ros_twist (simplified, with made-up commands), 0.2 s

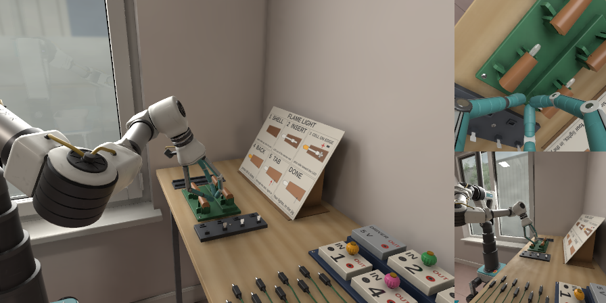R 607 -126 65, 43 3 -90, 88 21 43, 4, tips 0 -13 200, 5 2 198, -5 2 198. Base. Camera 347 -911 492, 34 88 -33, 94 -35 0

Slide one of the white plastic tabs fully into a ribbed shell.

twist: {linear: {x: 0.026, y: 0.015, z: -0.042}, angular: {x: 0.14, y: 0.08, z: -0.31}}
gripper: {position: 0.000}
thumb: {thumb_x: 0.000, thumb_y: 0.000, thumb_z: 0.000}
index: {index_x: 0.000, index_y: 0.000, index_z: 0.000}
middle: {middle_x: 0.000, middle_y: 0.000, middle_z: 0.000}
cmd_vel: {linear: {x: 0.000, y: 0.000}, angular: {z: 0.00}}
